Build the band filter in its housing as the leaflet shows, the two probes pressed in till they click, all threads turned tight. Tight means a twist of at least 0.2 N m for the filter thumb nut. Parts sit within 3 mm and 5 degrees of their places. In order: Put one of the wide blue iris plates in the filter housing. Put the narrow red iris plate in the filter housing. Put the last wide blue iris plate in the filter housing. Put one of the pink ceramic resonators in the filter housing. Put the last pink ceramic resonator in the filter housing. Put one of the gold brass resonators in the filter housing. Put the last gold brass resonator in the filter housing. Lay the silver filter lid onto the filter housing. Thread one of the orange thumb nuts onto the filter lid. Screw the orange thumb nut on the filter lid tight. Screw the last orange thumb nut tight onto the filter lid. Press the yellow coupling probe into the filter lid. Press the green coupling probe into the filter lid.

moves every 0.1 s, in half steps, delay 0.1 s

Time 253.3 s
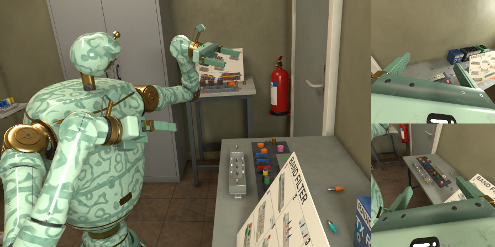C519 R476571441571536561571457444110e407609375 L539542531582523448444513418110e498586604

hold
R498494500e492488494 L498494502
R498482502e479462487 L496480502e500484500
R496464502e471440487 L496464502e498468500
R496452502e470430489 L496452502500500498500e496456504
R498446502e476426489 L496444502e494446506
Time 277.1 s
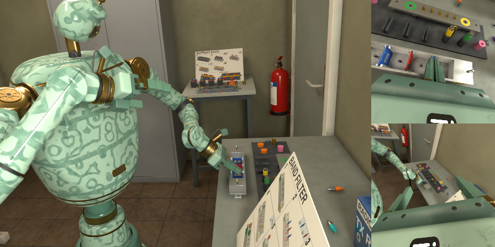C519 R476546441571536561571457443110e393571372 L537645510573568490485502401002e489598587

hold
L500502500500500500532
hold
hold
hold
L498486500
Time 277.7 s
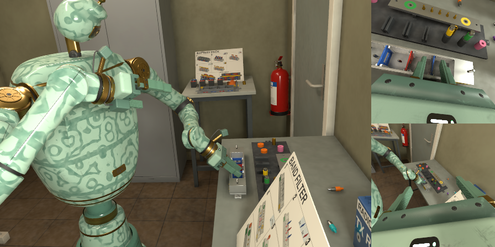C519 R476546441571536561571457443110e393571372 L537646510573568490485502401034e489598587

L500466498
L509460478500500504500
L523468447501500512500
L534480423503500516500
L536490412503500518500
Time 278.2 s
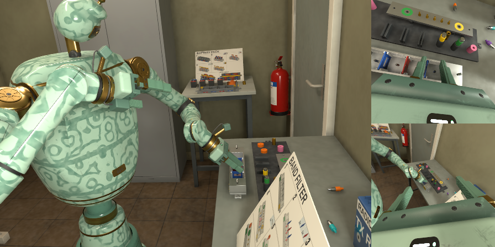C519 R476546441571536561571457443110e393571372 L540638503569572491485502401034e493601577

L536496410503500520500
L536498410503500520500
L538500410501500520500
L536502412501500518500
L527510431501500514500
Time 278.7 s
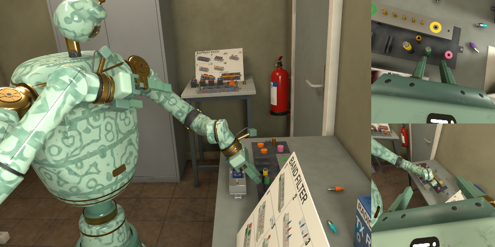C519 R476546441571536561571457443110e393571372 L549638480555583493485502401034e500603552

L516520461502500508500
L507520486
L502510498498500500500
hold
L500500502
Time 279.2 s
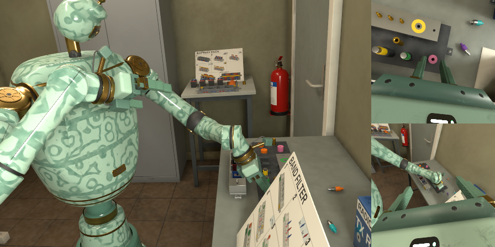C519 R476546441571536561571457443110e393571372 L553641469549587494484502401034e502601540

hold
hold
L506510500
L512522499
L514526499
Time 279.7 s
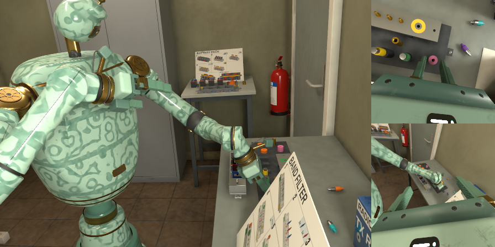C519 R476546441571536561571457443110e393571372 L554643469549587494485502401034e502601541

L512522501
L506512500
hold
hold
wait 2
L500498502500500500486
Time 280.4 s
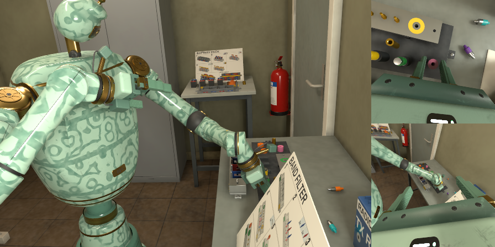C519 R476546441571536561571457443110e393571372 L556647469549587494484502401034e502601540

hold
hold
hold
L500486500
L498462500
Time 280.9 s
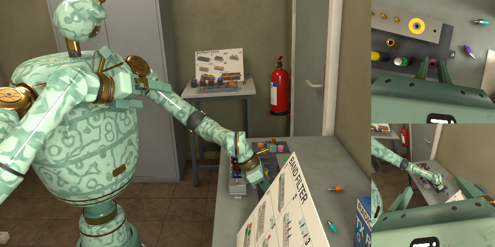C519 R476546441571536561571457443110e393571372 L556647469549587494484502401024e502601540

L491444514
L482436539
L473444567
L462462590502500500500e486510581
L457476600e478508593
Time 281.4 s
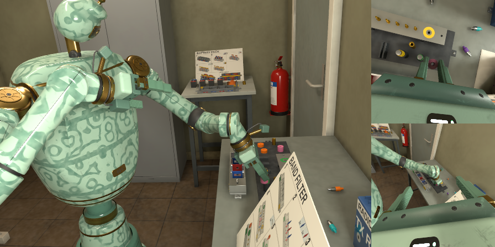C519 R476546441571536561571457443110e393571372 L552632479549587493484501401024e503600548

L457480604
L457482604
L455484602
L458500594
L466528581
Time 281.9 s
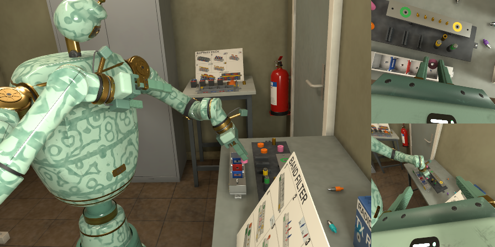C519 R476546441571536561571457444110e393571372 L540628510549587494484502401024e496596582

L477544557
L489548528
L496538508e482510507
Le490510500
L500502500
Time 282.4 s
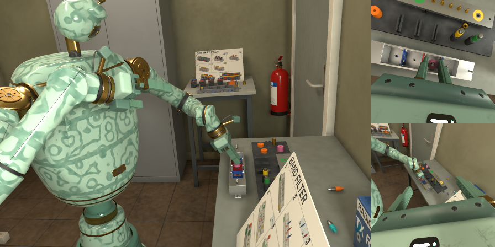C519 R476546441571536561571457443110e393571372 L537638517549587494485502401024e490594590

hold
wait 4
L498514500
L500528498498500500500
L500530500
L498524500
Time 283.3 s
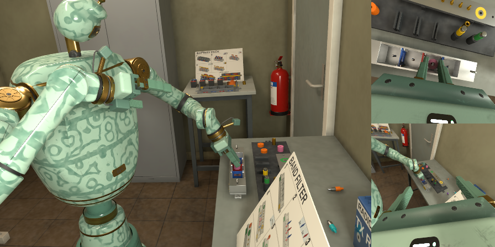C519 R476546441571536561571457443110e393571372 L537642517549587494485501401024e489595590

L498524500
L500524502
L500514500
L500504500
hold
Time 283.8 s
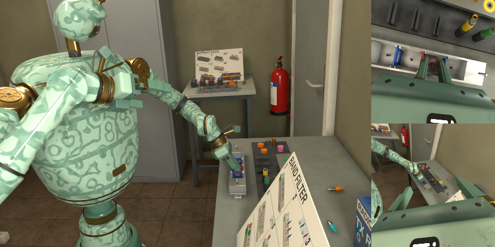C519 R476546441571536561571457443110e393571372 L537647517549587494485501401024e488596590

hold
hold
L500500500500500500510
L498500500500500500505
hold
L500498500
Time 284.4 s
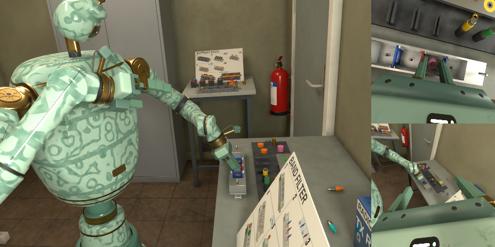C519 R476546441571536561571457443110e393571372 L537648517549587494485501401029e488596590

L500484500
L502460502
L519454519
L552468544
L573486563e510450537
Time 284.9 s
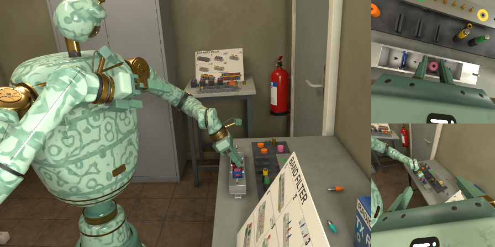C519 R476546441571536561571457443110e393571372 L540640520549587494485501401029e490593591

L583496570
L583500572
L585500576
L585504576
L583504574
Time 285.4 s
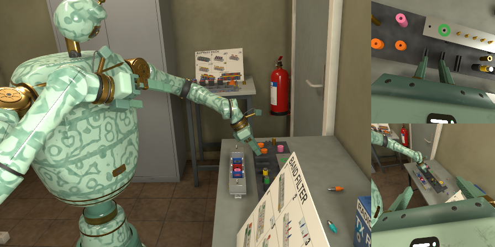C519 R476546441571536561571457443110e393571372 L566640542548587494485501401029e493579600

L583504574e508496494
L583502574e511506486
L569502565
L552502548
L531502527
